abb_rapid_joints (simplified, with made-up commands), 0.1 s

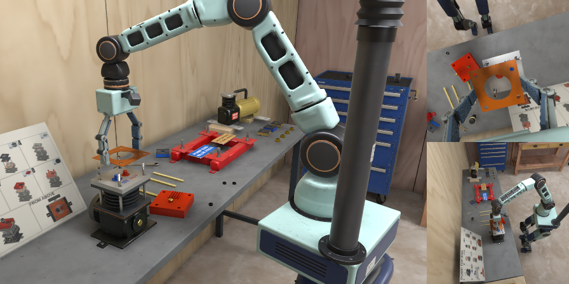R joints -12 30 17 84 -9 68 18, 522 219 226, 0 0 -100, -21 98 0, 111. Torso joints 396. Base. Camera -294 757 605, 62 -70 -34, -74 -67 2
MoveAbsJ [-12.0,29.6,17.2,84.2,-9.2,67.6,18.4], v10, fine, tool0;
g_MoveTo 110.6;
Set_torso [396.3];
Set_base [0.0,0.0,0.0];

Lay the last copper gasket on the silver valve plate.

MoveAbsJ [-12.3,29.1,19.2,85.7,-10.1,66.9,21.0], v100, fine, tool0;
g_MoveTo 101.0;
Set_torso [395.1];
Set_base [-0.1,-0.1,0.0];
